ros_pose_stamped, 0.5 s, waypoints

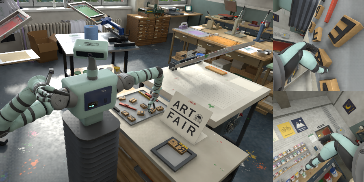R 394 -345 678, 88 48 3, 44 -82 35, 81, tips 13 -10 103, 18 89 104, 3 90 105. L -21 598 21, 30 6 -95, -20 98 0, 57, tips 13 -5 105, 18 -75 106, 4 -75 106. Base. Camera 1043 -560 1083, -65 58 -49, 63 77 9
right_pose: {position: {x: 0.3943, y: -0.3454, z: 0.6778}, orientation: {x: -0.633, y: -0.293, z: -0.715, w: 0.051}}
right_gripper: {position: 0.0806}
right_thumb: {thumb_x: 0.0126, thumb_y: -0.0103, thumb_z: 0.1033}
right_index: {index_x: 0.0178, index_y: 0.0890, index_z: 0.1043}
right_middle: {middle_x: 0.0034, middle_y: 0.0896, middle_z: 0.1053}
left_pose: {position: {x: -0.0212, y: 0.5977, z: 0.0211}, orientation: {x: -0.098, y: 0.983, z: 0.015, w: 0.155}}
left_gripper: {position: 0.0574}
left_thumb: {thumb_x: 0.0126, thumb_y: -0.0048, thumb_z: 0.1045}
left_index: {index_x: 0.0177, index_y: -0.0749, index_z: 0.1058}
left_middle: {middle_x: 0.0035, middle_y: -0.0748, middle_z: 0.1055}
base: {forward: 0.0000, left: 0.0000, turn_left: 0.000}

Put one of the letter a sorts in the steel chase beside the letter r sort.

right_pose: {position: {x: 0.3943, y: -0.3453, z: 0.6779}, orientation: {x: -0.633, y: -0.292, z: -0.715, w: 0.051}}
left_pose: {position: {x: -0.0189, y: 0.5928, z: 0.0508}, orientation: {x: -0.098, y: 0.983, z: 0.015, w: 0.155}}
left_gripper: {position: 0.0400}
left_thumb: {thumb_x: 0.0139, thumb_y: -0.0282, thumb_z: 0.1025}
left_index: {index_x: 0.0174, index_y: -0.0611, index_z: 0.1052}
left_middle: {middle_x: 0.0034, middle_y: -0.0650, middle_z: 0.1042}
base: {forward: 0.0001, left: 0.0001, turn_left: 0.000}
